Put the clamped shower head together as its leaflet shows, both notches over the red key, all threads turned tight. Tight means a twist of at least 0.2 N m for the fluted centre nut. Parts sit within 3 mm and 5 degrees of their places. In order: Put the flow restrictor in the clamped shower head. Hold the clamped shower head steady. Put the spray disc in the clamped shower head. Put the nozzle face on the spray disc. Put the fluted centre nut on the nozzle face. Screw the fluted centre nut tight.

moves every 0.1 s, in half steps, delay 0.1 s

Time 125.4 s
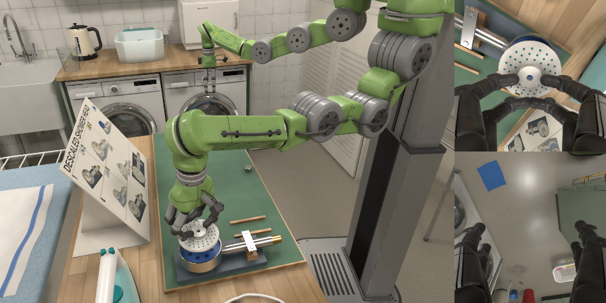C532 R475642640500600500502500400126t518426647i518574647m482574647r482426647e538591596 L475634387494599508423500436026t518520632i518478632m482494630r482506630e546582419

L504498501
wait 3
L502504500496498499500
L502510499495496497500
L502516499
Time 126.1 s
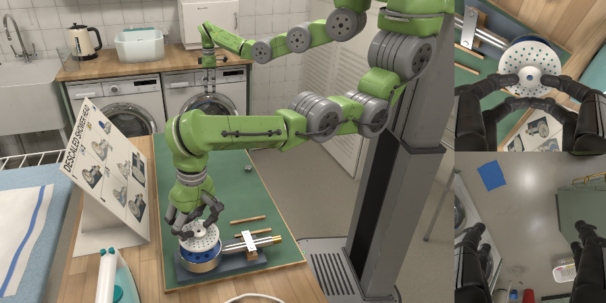C532 R475642640500600500502500400126t518426647i518574647m482574647r482426647e538591596 L475634387494600507424500435026t518520632i518478632m482494630r482506630e546583420

L502522500498498500500
L504524501
L504522499
L502520499
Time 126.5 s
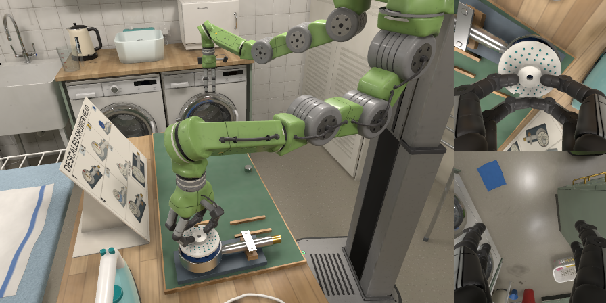C532 R475642640500600500502500400126t518426647i518574647m482574647r482426647e538591596 L475639387495600505425500434026t518520632i518478632m482494630r482506630e546585420

L502518500
L502514500
L504512501
hold
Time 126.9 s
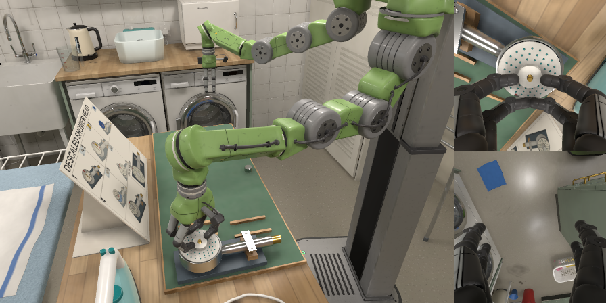C532 R475642640500600500502500400126t518426647i518574647m482574647r482426647e538591596 L475643386495600505425500434026t518520632i518478631m482494630r482506630e546587420

L502504500
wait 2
Lt500494497i500508496m500506496r500494496
Lt500499500i500501500m500501500r500499500
Lt500501500i500499500m500499500r500501500
Lt500502500i500498500m500498500r500502500
Lt500503500i500497500m500498500r500502500
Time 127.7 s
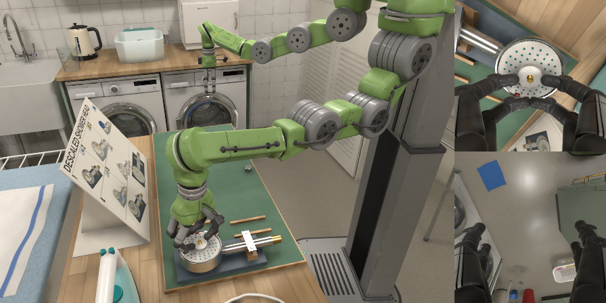C532 R475642640500600500502500400126t518426647i518574647m482574647r482426647e538590596 L475644387495600505425500434027t518521632i518478631m482493631r482507631e546588420

Lt500504500i500497500m500497500r500503500
Lt500507500i500492500m500488500r500512500
Lt500508500i500490503m500481500r500519500
Lt500504500i500493501
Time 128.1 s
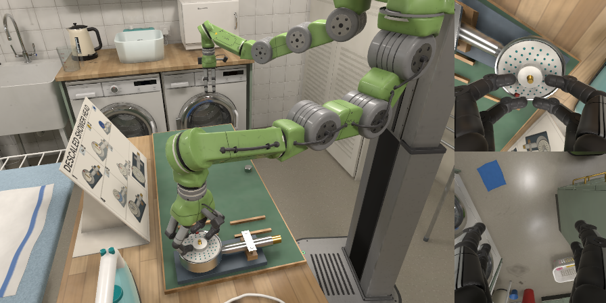C532 R475642640500600500502500400126t518426647i518574647m482574647r482426647e538591596 L475644387495600505425500434040t518527632i518472632m482486631r482514631e546588420

Lt500499500i500499499
L502494499i500503498
L502482499t500498499i500504498
L506474508502496500500t500500499i500504499m500501500r500499500
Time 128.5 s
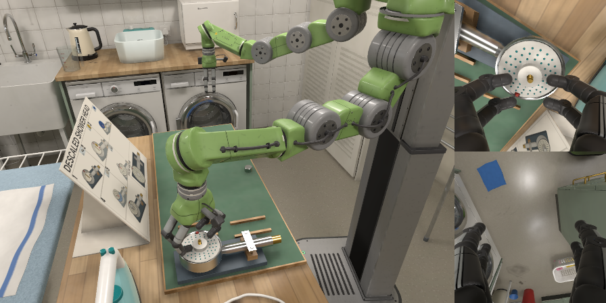C532 R475642640500600500502500400126t518426647i518574647m482574647r482426647e538591596 L475643386495600505425500434043t518528632i518469631m482473631r482527631e546588420

L511474523500488500500t500499500i500501500m500501500r500499500
L518482545500480498500t500496499i500503499m500504499r500496499
L528492566501470496500t500499500i500502500m500501500r500499500
L536502584501458496500m500499500
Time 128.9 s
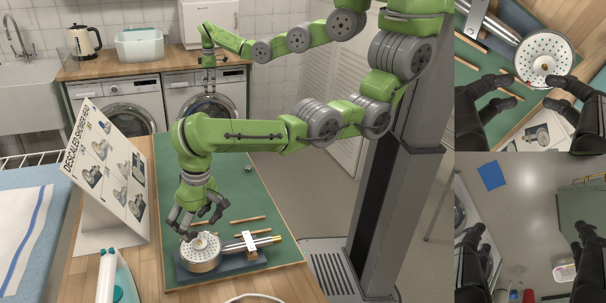C532 R475642640500600500502500400126t518426647i518574647m482574647r482426647e538591596 L478639394495600505433500426037t518526630i518472630m482475630r482525630e549588424

L540508600501452496500r500501500
L543510607501448494500m500499500r500501500
L543510607503446495500
L543512607503446495500
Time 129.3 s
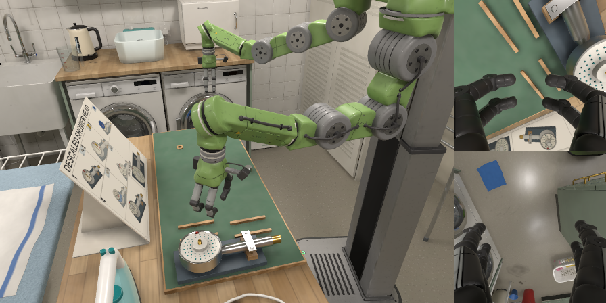C532 R475642640500600500502500400126t518426647i518574647m482574647r482426647e538590596 L486640415495600503465501406037t518527631i518473631m482474631r482526631e559597436

L543512607501448494500
L542512609501448494500e539522544
L542514609501446496500e540514540
L545518607501446496500e538516538
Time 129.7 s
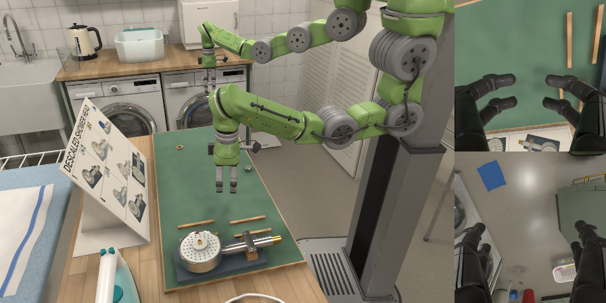C532 R475642640500600500502500400126t518426647i518574647m482574647r482426647e538590596 L495642439497600501505501400037t518527631i518473631m482474631r482526631e569604446

L545522605501448496500e533518532
L542522600501450496500e530516530
L537522595503452497500e525512524
L532522582503460497500e518512521
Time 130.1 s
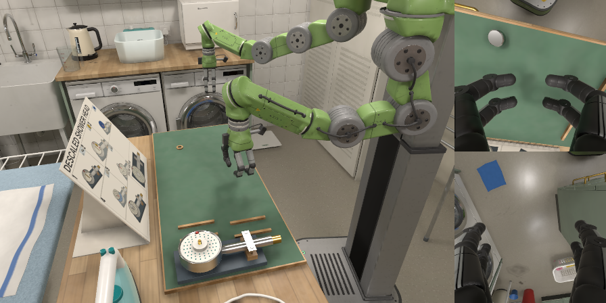C532 R475642640500600500502500400126t518426647i518574647m482574647r482426647e538591596 L504647462498600499543500410037t518527631i518473631m482474631r482526631e578608454

Re498496500 L526518564500468498500e511514515
L520512546500476498500e506508512
L514506528502486499500e503500507
L509506514502492499500e501500502
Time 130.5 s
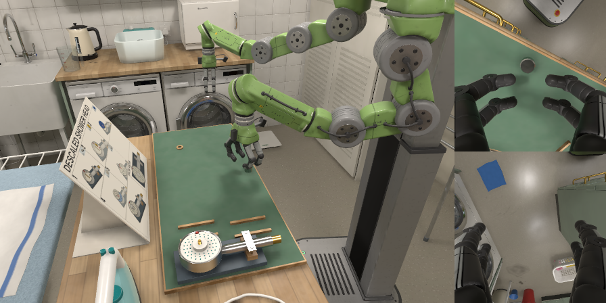C532 R475642640500600500502500400126t518426647i518574647m482574647r482426647e538590596 L509650475500600499562499421037t518527631i518473631m482474631r482526631e581610458

hold
hold
L502498499
hold
L502506499
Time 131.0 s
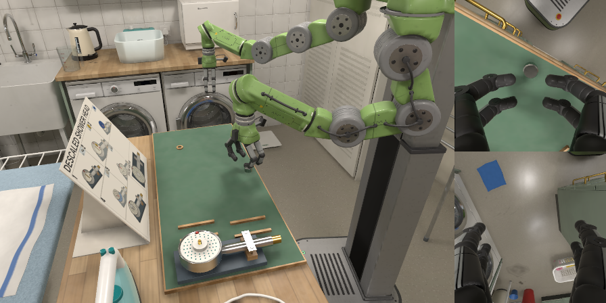C532 R475642640500600500502500400126t518426647i518574647m482574647r482426647e538590596 L509651476500600500564500423037t518527631i518473631m482474631r482526631e581610458

L501520496
L501530496
L501532496
L502528499
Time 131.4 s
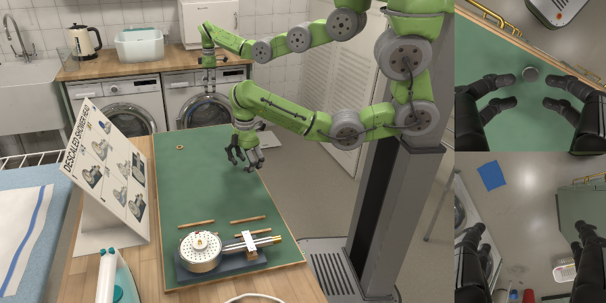C532 R475642640500600500502500400126t518426647i518574647m482574647r482426647e538590596 L509656476500600500564500423037t518527631i518473631m482474631r482526631e581612458

L502524499
L502516499
hold
hold
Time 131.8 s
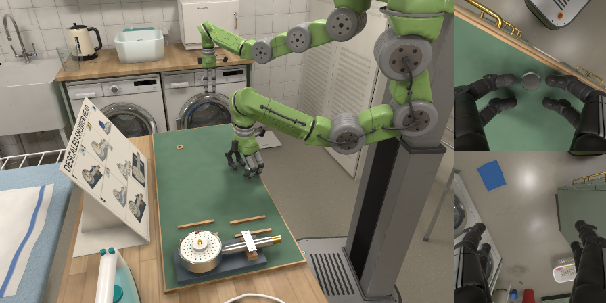C532 R475642640500600500502500400126t518426647i518574647m482574647r482426647e538590596 L509660476500600500564500423037t518527631i518473631m482474631r482526631e582615458

hold
Lt500494500i500505500m500505500r500495500
hold
Li500505500m500505500r500495500
Lt500498500i500505500m500505500r500495500
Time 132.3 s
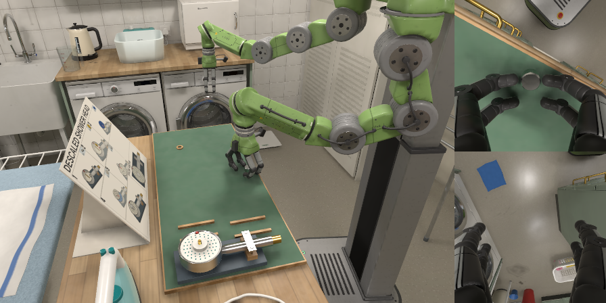C532 R475642640500600500502500400126t518426647i518574647m482574647r482426647e538590596 L509660476500600500564500423028t518522631i518477631m482478631r482522631e582615458

Li500505500m500505500r500495500
Lt500498500i500505500m500505500r500495500
Lt500502500i500500499m500505500r500495500
Li500499500m500505500r500495500
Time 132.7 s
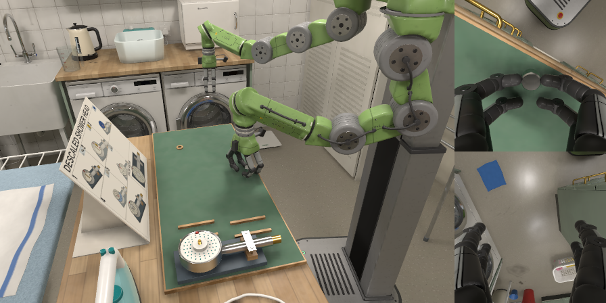C532 R475642640500600500502500400126t518426647i518574647m482574647r482426647e538590596 L509660476500600500564500423023t518520631i518481631m482483631r482517631e582615458

Lm500505500r500495500
Lm500505500r500495500
Lm500505500r500495500
Lm500505500r500495500
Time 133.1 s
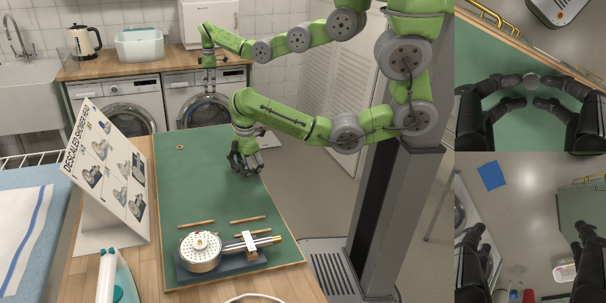C532 R475642640500600500502500400126t518426647i518574647m482574647r482426647e538590596 L509660476500600500564500423026t518522631i518480631m482489631r482511631e582615458

Lm500505500r500495500
Lt500496500i500501500m500501500r500499500
Lt500493498i500507497m500504497r500496497
Lt500495500i500503500m500503500r500497500
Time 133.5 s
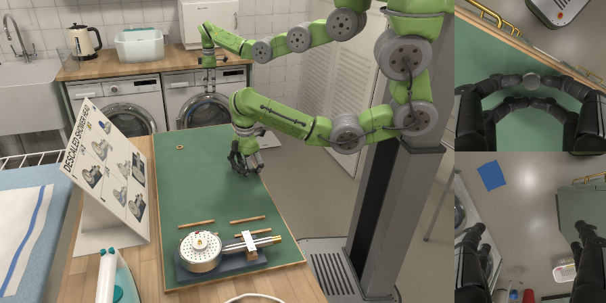C532 R475642640500600500502500400126t518426647i518574647m482574647r482426647e538590596 L509660476500600500564500423024t518521631i518481631m482493631r482507631e582615458

Lt500496499i500503499m500503499r500497499
Lt500494497i500508496m500507496r500493496
Lt500491495i500513493m500512492r500488492
Lt500491495i500514493m500512492r500488492
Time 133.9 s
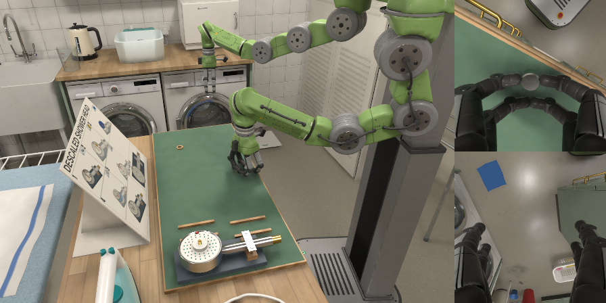C532 R475642640500600500502500400126t518426647i518574647m482574647r482426647e538590596 L509660476500600500564500423021t518518631i518481631m482494630r482506630e582615458

Lt500490496m500513493r500487493
hold
Li500514493
Lm500513492r500487492
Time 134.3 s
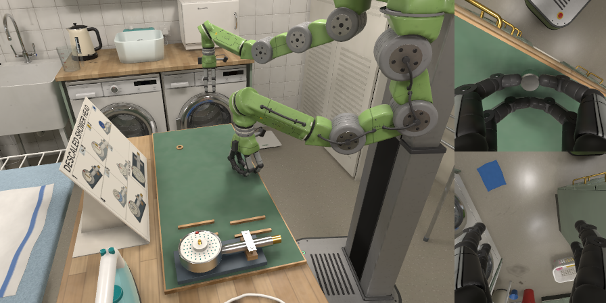C532 R475642640500600500502500400126t518426647i518574647m482574647r482426647e538590596 L509660476500600500564500423020t518517631i518481631m482494631r482505631e582615458

hold
hold
hold
L501500496
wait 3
L500486498
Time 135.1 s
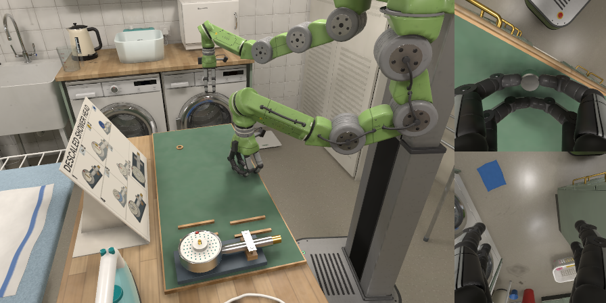C532 R475642640500600500502500400126t518426647i518574647m482574647r482426647e538590596 L509660476500600500564500423020t518517631i518481631m482494631r482505631e582615458

L501474494
L496470474500488500500
L488470448500474500500
L481470424500460500500
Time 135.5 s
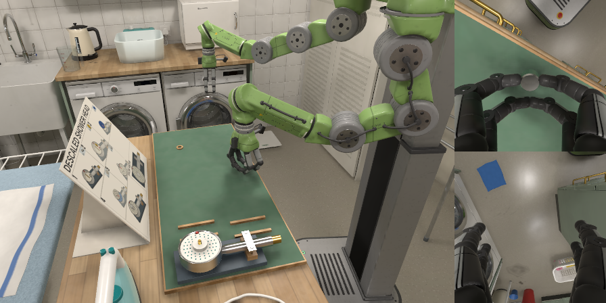C532 R475642640500600500502500400126t518426647i518574647m482574647r482426647e538590596 L508656474500600500566500425020t518517631i518481631m482494631r482505631e581613457

L475472406500450500500
L473472397500446500500
Re498496501 L471472395500446502500e471472473
L472472393498446501500e466470469
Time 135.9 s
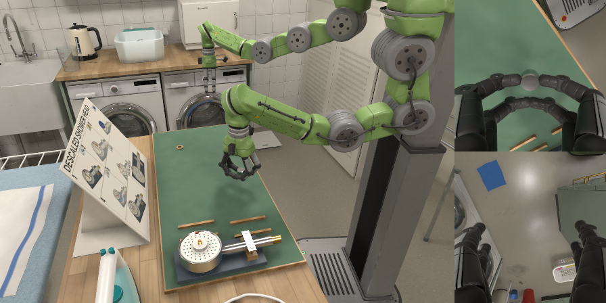C532 R475642640500600500502500400126t518426647i518574647m482574647r482426647e538590596 L503650455500600500588500453020t518517631i518481631m482494631r482505631e577610453

L474472393498446500500e458476468
Re498498500 L473472395500446500500e459470464
L471472395500444502500e458470461
L472474393498444501500
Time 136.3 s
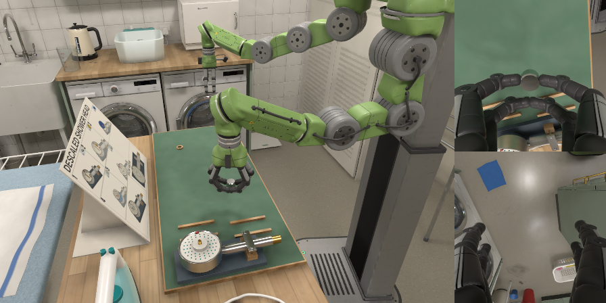C532 R475642640500600500502500400126t518426647i518574647m482574647r482426647e538590596 L496644432500600500600500493020t518517631i518481631m482494631r482505631e569603445

L472478393498444501500
L472482393498444501500
L472484393500446502500
L473486397500448502500
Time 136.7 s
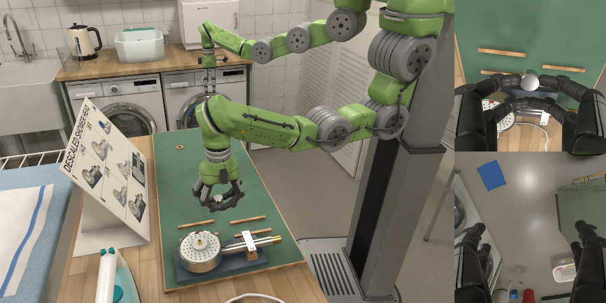C532 R475642640500600500502500400126t518426647i518574647m482574647r482426647e538591596 L489639408500600500593500536020t518517631i518481631m482494631r482505631e558599434

L473490403498450501500
L478492417498456501500
L484494437497466503500
L489496458497478503500e481488477
